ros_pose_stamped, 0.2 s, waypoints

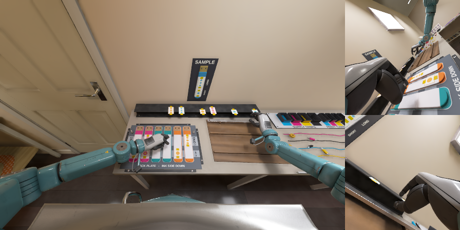R 561 -491 68, 77 -1 -64, 64 -12 76, 9, tips 15 30 125, 15 64 125, 7 44 74. L 387 33 66, 29 -52 -81, -41 69 -59, 0, tips 21 -44 80, 18 -48 125, 6 -44 75. Base. Head 0 50. Camera 110 7 628, 64 0 -77, 0 -100 0
right_pose: {position: {x: 0.5613, y: -0.4911, z: 0.0676}, orientation: {x: 0.679, y: 0.600, z: 0.315, w: 0.282}}
right_gripper: {position: 0.0092}
right_thumb: {thumb_x: 0.0152, thumb_y: 0.0299, thumb_z: 0.1246}
right_index: {index_x: 0.0151, index_y: 0.0641, index_z: 0.1253}
right_middle: {middle_x: 0.0067, middle_y: 0.0441, middle_z: 0.0738}
left_pose: {position: {x: 0.3875, y: 0.0335, z: 0.0662}, orientation: {x: -0.248, y: 0.917, z: -0.302, w: 0.076}}
left_gripper: {position: 0.0000}
left_thumb: {thumb_x: 0.0215, thumb_y: -0.0444, thumb_z: 0.0801}
left_index: {index_x: 0.0176, index_y: -0.0479, index_z: 0.1246}
left_middle: {middle_x: 0.0059, middle_y: -0.0435, middle_z: 0.0748}
base: {forward: 0.0000, left: 0.0000, turn_left: 0.000}
head: {pan: 0.002, tilt: 0.872}

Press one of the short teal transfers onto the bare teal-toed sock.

right_pose: {position: {x: 0.5616, y: -0.4952, z: 0.0649}, orientation: {x: 0.680, y: 0.599, z: 0.316, w: 0.280}}
right_gripper: {position: 0.0095}
right_thumb: {thumb_x: 0.0153, thumb_y: 0.0297, thumb_z: 0.1247}
right_index: {index_x: 0.0148, index_y: 0.0644, index_z: 0.1253}
right_middle: {middle_x: 0.0066, middle_y: 0.0441, middle_z: 0.0738}
left_pose: {position: {x: 0.3880, y: 0.0296, z: 0.0661}, orientation: {x: -0.248, y: 0.918, z: -0.300, w: 0.077}}
left_thumb: {thumb_x: 0.0214, thumb_y: -0.0445, thumb_z: 0.0802}
left_index: {index_x: 0.0173, index_y: -0.0482, index_z: 0.1242}
left_middle: {middle_x: 0.0059, middle_y: -0.0435, middle_z: 0.0747}
base: {forward: 0.0036, left: -0.0360, turn_left: 0.000}
head: {pan: 0.000, tilt: 0.871}
